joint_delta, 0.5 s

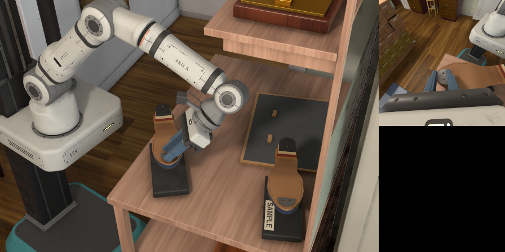R joints -6 38 75 -26 103 -35, 575 -37 171, -51 -48 -71, -69 72 0, 23. Torso joints 444. Camera 1234 -748 1073, -49 59 -65, 79 62 -3

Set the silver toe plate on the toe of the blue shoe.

R500505502501494503477
